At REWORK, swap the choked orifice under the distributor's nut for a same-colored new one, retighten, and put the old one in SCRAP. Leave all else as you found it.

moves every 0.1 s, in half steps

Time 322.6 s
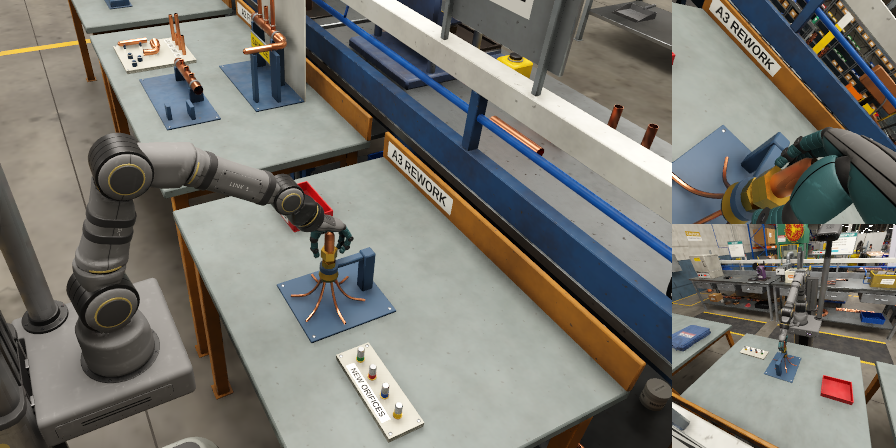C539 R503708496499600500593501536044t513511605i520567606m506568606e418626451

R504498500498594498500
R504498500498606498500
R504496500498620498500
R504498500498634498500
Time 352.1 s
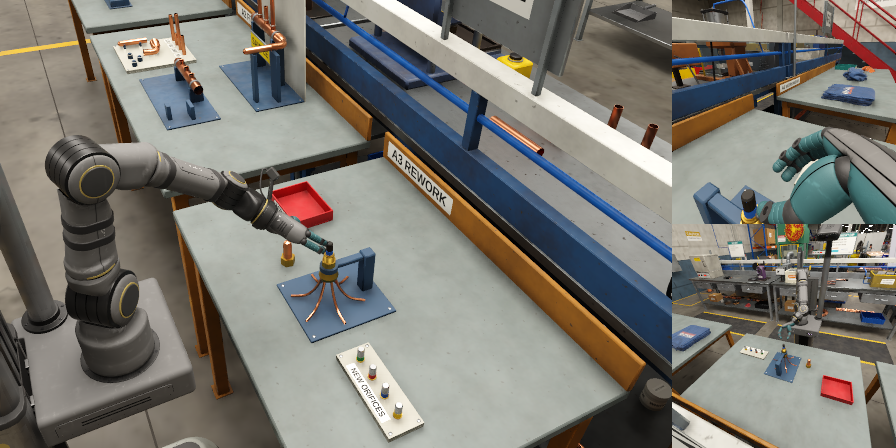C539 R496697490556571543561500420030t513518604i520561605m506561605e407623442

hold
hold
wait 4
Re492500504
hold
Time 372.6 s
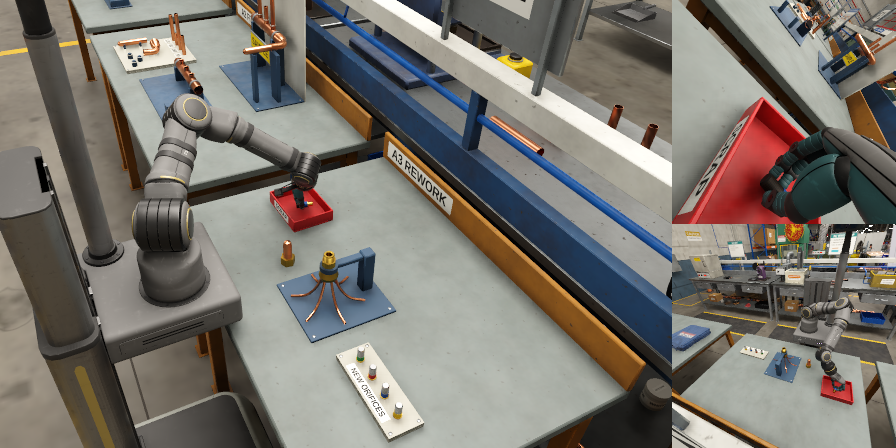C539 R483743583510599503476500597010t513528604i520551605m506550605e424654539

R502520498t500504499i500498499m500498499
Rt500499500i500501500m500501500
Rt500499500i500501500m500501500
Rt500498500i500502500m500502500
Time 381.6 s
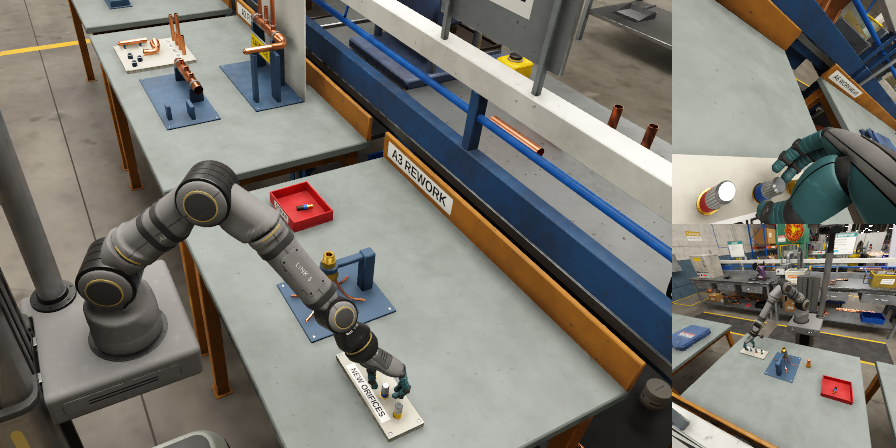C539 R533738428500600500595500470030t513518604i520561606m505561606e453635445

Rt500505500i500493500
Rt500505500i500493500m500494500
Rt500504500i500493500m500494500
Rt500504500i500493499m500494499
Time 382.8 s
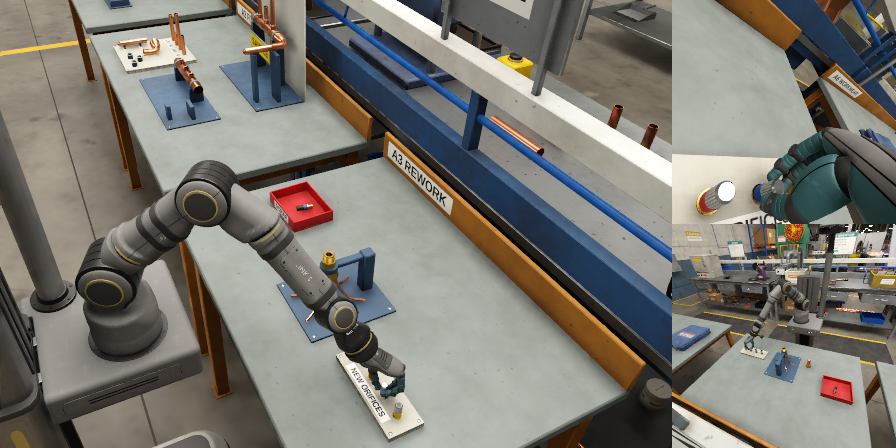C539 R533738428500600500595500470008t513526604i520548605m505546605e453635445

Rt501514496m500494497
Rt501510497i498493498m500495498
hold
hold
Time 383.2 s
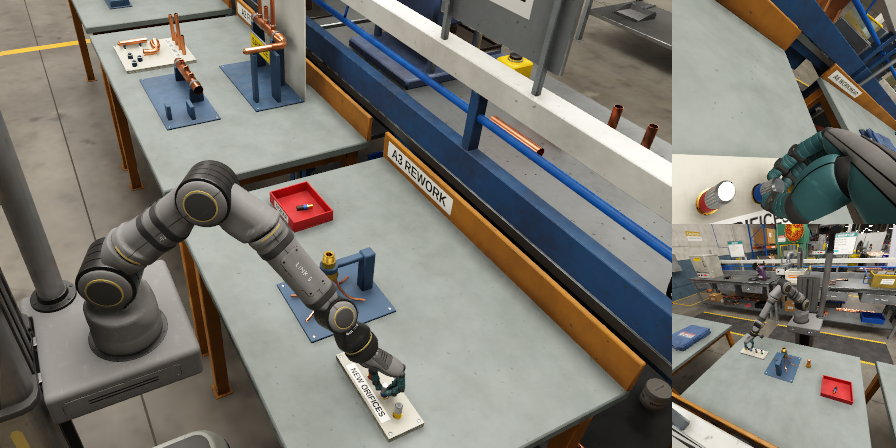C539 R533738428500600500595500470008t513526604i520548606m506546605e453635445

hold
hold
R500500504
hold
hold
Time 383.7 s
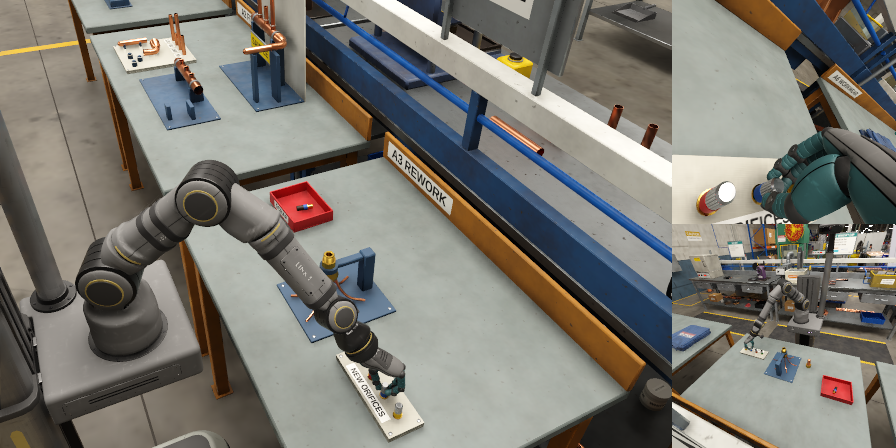C539 R533738428500600500595500470008t513526604i520548606m506546605e453635446

Rt501511497m499495497
Rt501513496i498492497m499494497
Rt501515495i498491496
R500498500
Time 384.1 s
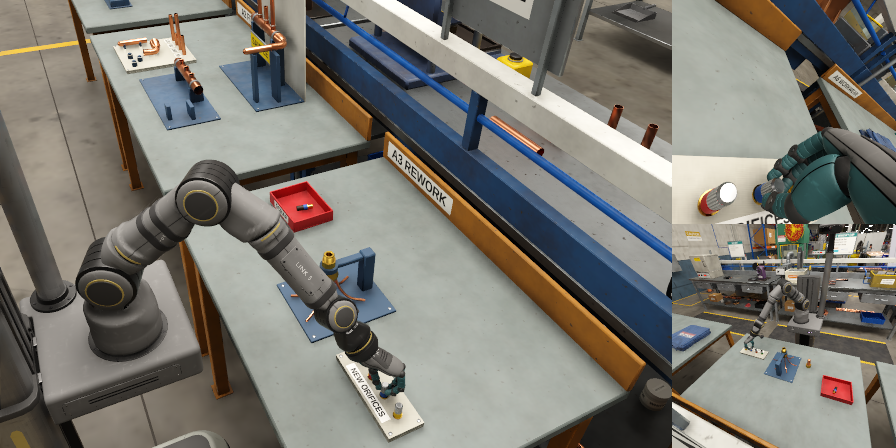C539 R533738428500600500595500470007t512527604i520548606m505546605e453635446

R500484500t501513496
R500466500t501510497i499493498m500495498
R500442500
R498426504
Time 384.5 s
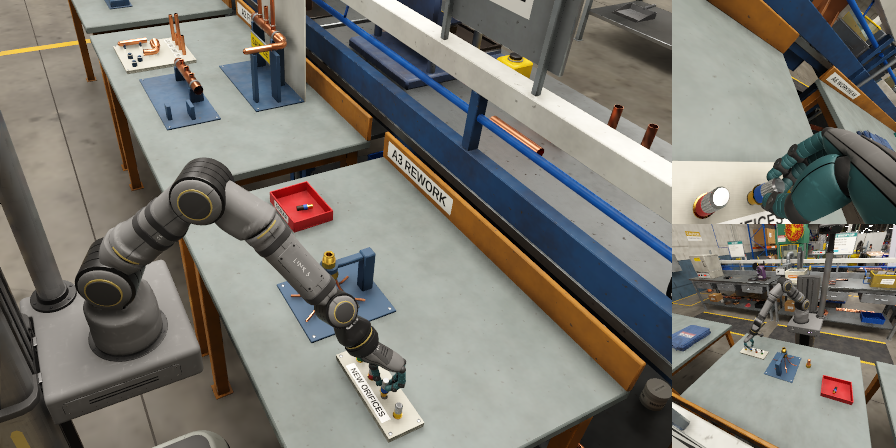C539 R533733428500600500595500470007t512527604i521548606m505545605e451632443

R492410518i498493497m500496498
R483398538
R471390565
R464388585t502511497
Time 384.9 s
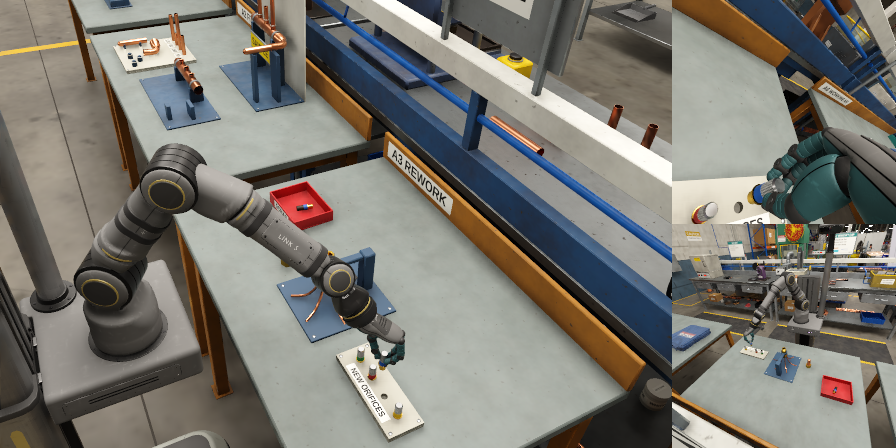C539 R530716434500600500595500470007t512527604i521548605m505545605e440624442

R456392601t502513496i498492497m500495497
R452398611500502500500t502514496i498491497m500494497
R448414619500504500500t502515495i498491496
R447432627500508502500
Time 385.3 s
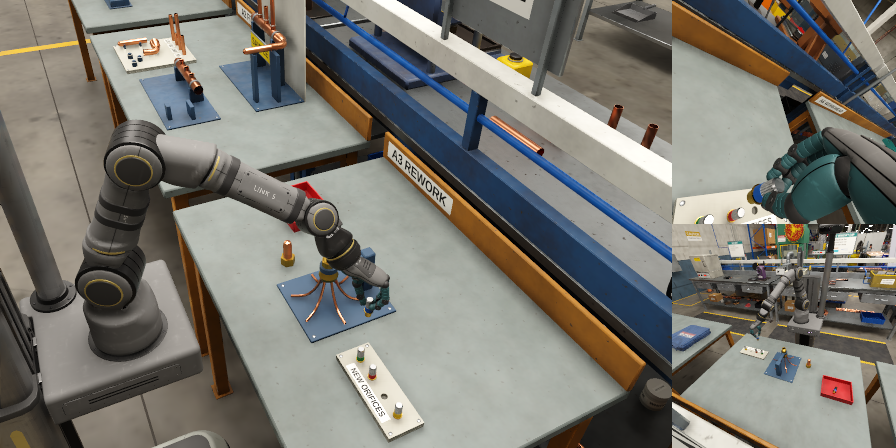C539 R522698452501600500595499469007t512527604i521547605m506545605e426618447

R443456635500512502500
R441476639502514502500
R441492639500516500500t502512496i497492497m499495497
R445500633500516500500t502514496i497491497m499494497
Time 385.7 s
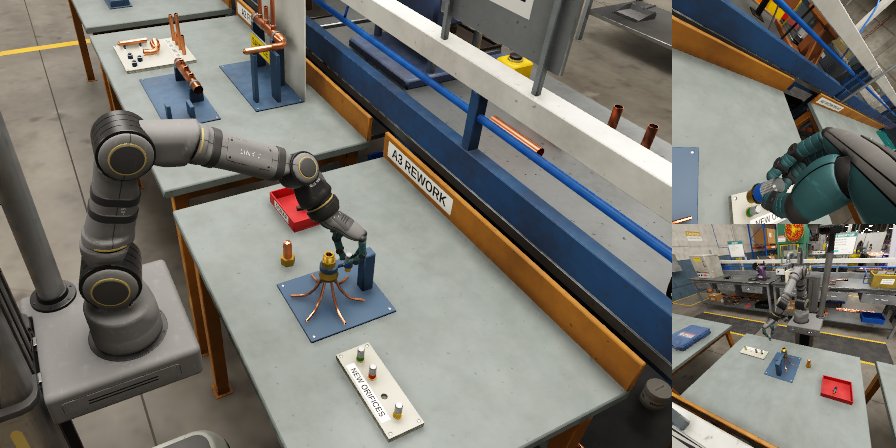C539 R512692476500600500592500461007t512527604i521548605m505545605e421617451

R450508617500514500500t502515495
R458514597500512500500i498490496
R471524567
R485530540500504502500t501512496i498491496m500495497
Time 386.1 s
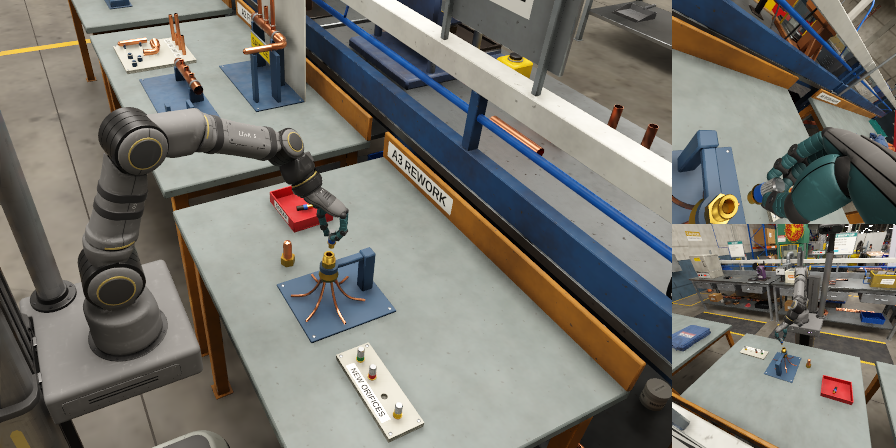C539 R504694494501600499589499454007t513527604i521548605m505545605e424618456

R494524516502502502500t501509497i498492497m500496498e518506504
Re510504498
R502502498t501510497m500497498
hold
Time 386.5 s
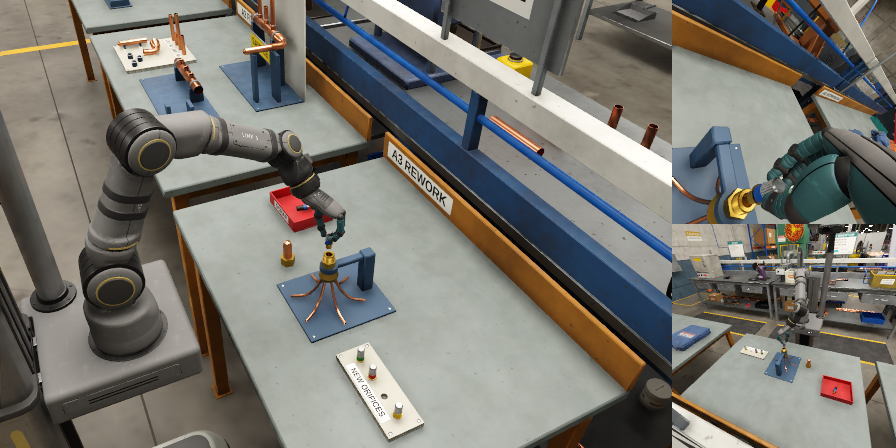C539 R503698496500600500589500454007t512526604i520548605m505545605e426619457

hold
hold
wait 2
R502500496
hold
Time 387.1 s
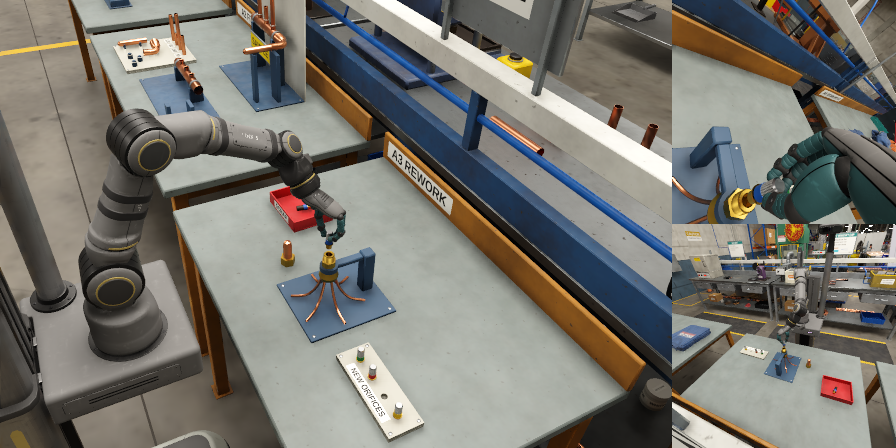C539 R503698496500600500589500454007t512526604i520548605m505545604e426619457

hold
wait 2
R502500498
R502506496
R502510496
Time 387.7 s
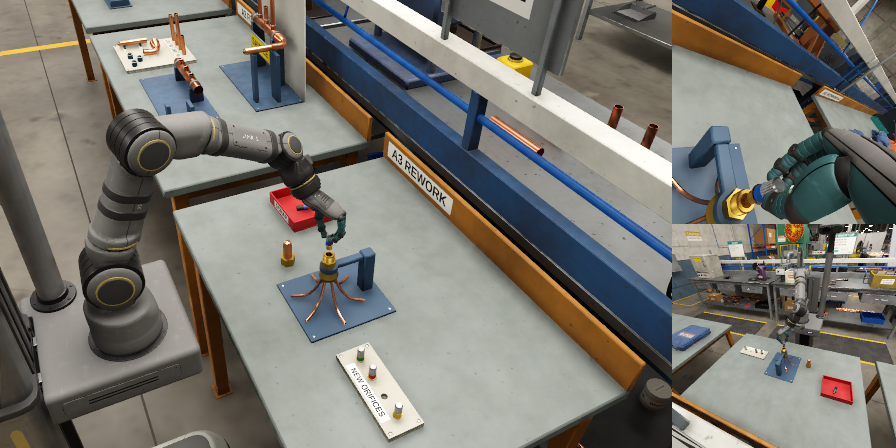C539 R503698496500600500589500454007t512526604i520548605m505545604e426619457

R502514496
R502512498
R502514498
R500514498
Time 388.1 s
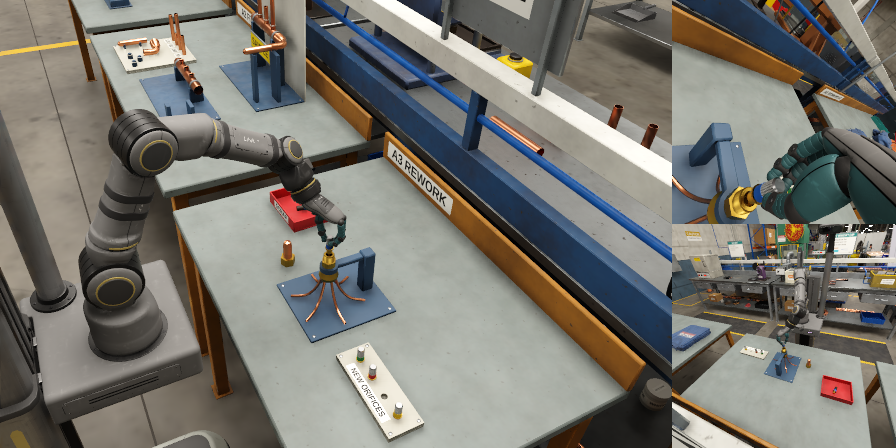C539 R504701495500600500589500454007t512526604i520548605m505545604e427619457

R500514498
R500514500
R502514500
R502514500
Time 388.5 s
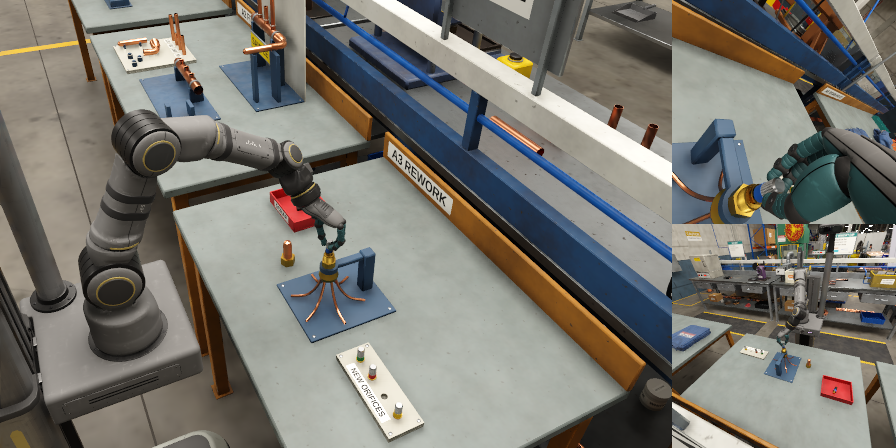C539 R504703495500600500589500454007t512526604i520548605m505545604e428620457

R502512498
R500512498
hold
R500504500
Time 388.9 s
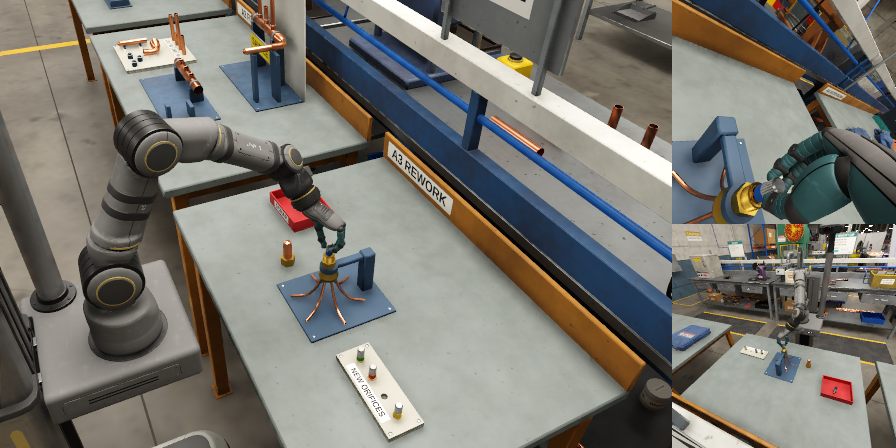C539 R503705495500600500589500454007t512526604i520547605m505545604e429620458

R502500500t502512497i498491497
Rm500496499
Rt502513496
hold
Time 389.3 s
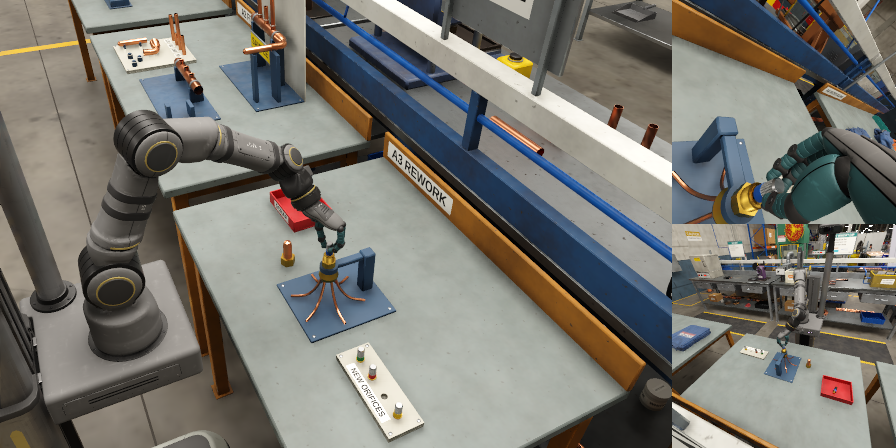C539 R504705495500600500589500454007t512526604i521547605m505545605e429620458

hold
hold
Rt501508498i498494498m500498499
Rt500502500i500499500m500499500
Rt500499500i500501500m500501500
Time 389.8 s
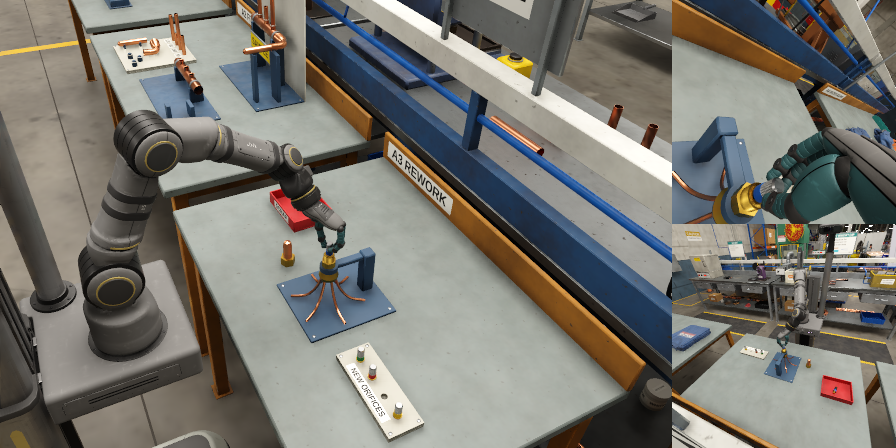C539 R504705495500600500589500454008t512526605i521548606m505545605e429620458

Rt500499500i500501500m500502500
Rt500498500i500502500m500503500
Rt500498500i500503500m500503500
Rt501493499i500509499m500510500
Rt501491500i499511500m500513500
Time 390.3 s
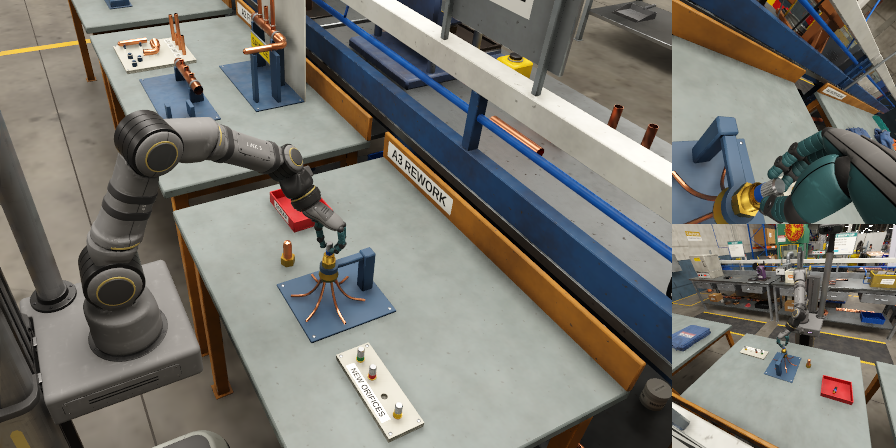C539 R504705495500600500589500454016t512522605i521552606m505550605e429620458

Rt500494500i499509500
Rt500499500
Rt500501500
hold
R500492500
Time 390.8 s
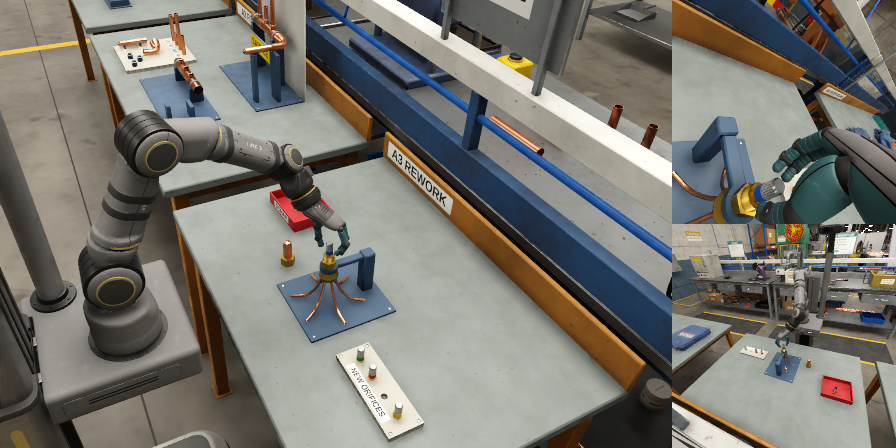C539 R504705495500600500589500454031t513517604i520561606m505561605e429620458

R500474500
R496452504500498500500t500497500i500504500m500504500
R488438516500494500500t500491500i500509500m500509500
R471442537500488500500
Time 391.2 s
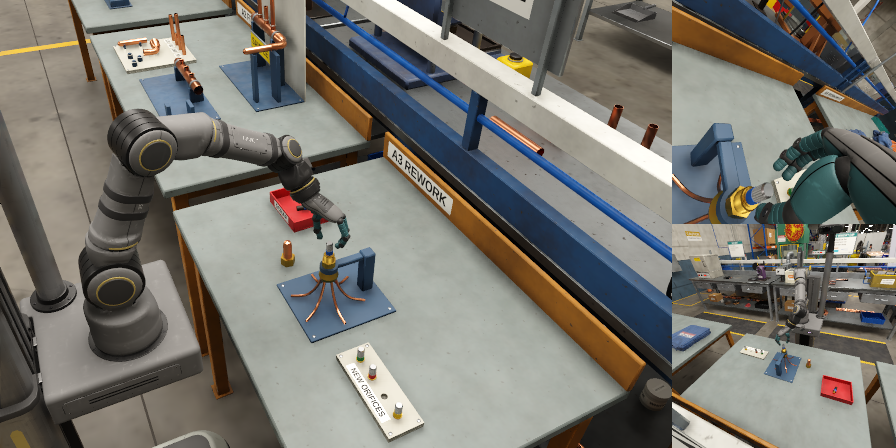C539 R503699496500600500589500455037t513515605i520565606m505565605e426619457

R447468571500478500500
R428502596500470500500m500502500
R418534610500468500500
R420558608500470500500
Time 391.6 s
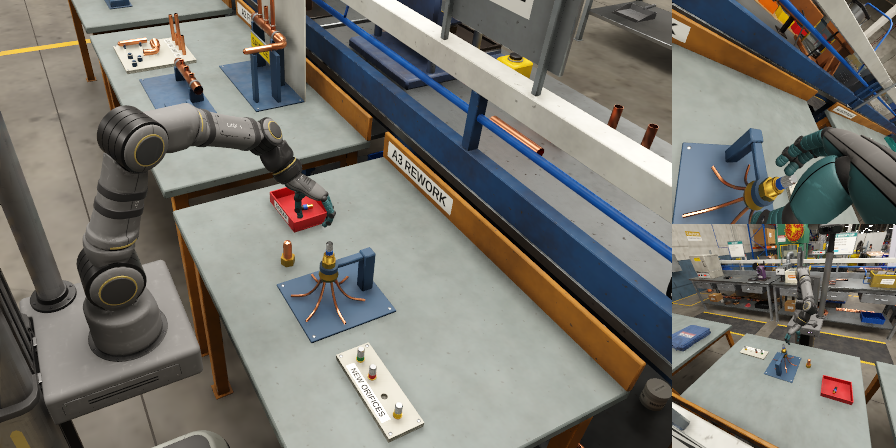C539 R492696511500600500595500469048t513509604i520570606m505570605e423618458

R430582593500478500500
R442598577500484500500
R457600555
R469588541
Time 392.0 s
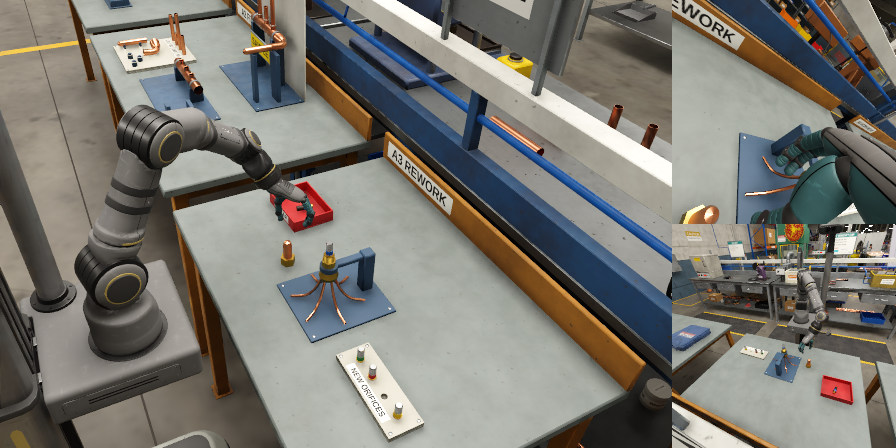C539 R481712525500600499598499479049t513509604i520570606m505570605e428623468

R481570526
R486550516
R494528506
hold
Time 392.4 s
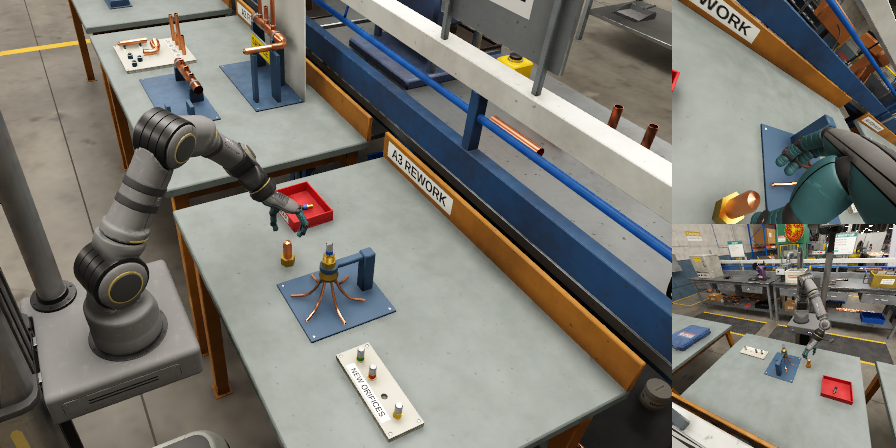C539 R478722529500600500598500480049t513509604i520570606m505570605e431627473

hold
hold
R500516498500498502500
R500536498500496502500t500502500i500498500m500498500
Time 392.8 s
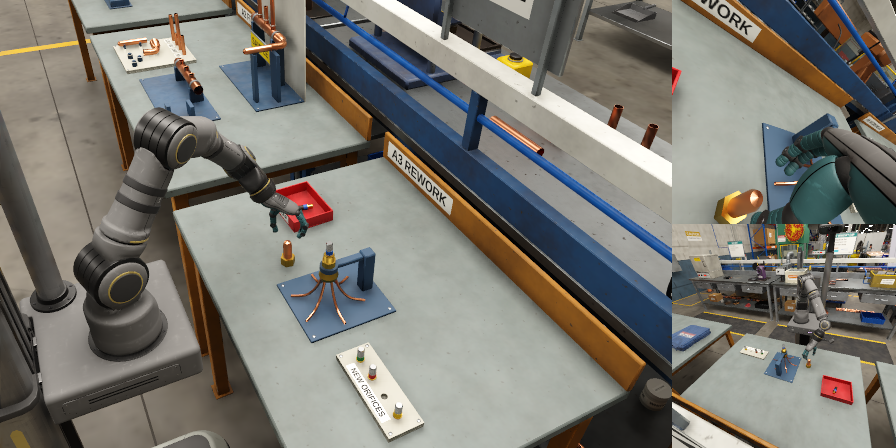C539 R478724529500600500598500480048t513509604i520570606m505570605e431627474

R498560498500494500500t500505500
R498574498t500502500e525530527
R498578498t500505500i500498500m500498500
R502576498t500499500i500499500m500499500
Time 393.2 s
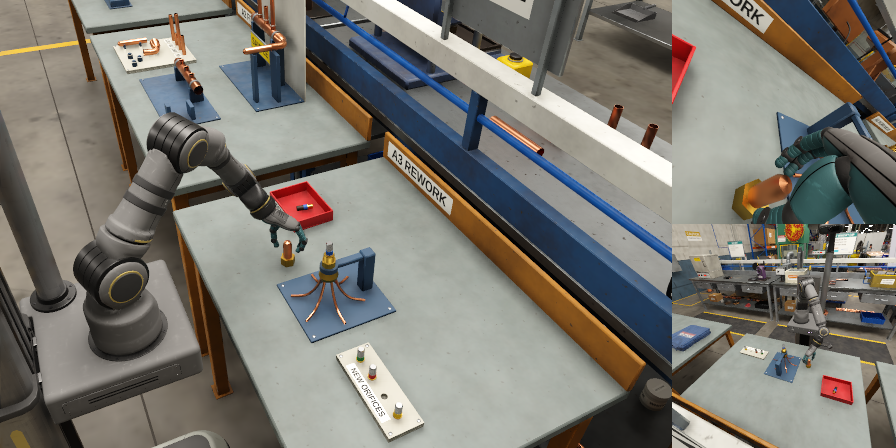C539 R477736529500600500598500482042t513513605i520567606m505567605e435632478

R502562498t500499500
R500548498
R500528498
hold
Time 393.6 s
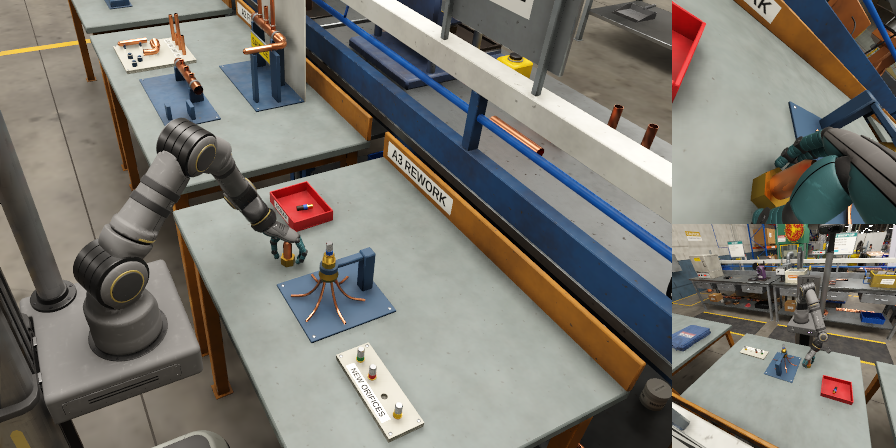C539 R477744529500600500598500482043t513511604i520567606m505567605e437637483

hold
Rt500503500i500497500m500497500
Rt500505500i500495500m500495500
Ri500495500m500495500
Rt500504500i500494500m500495500
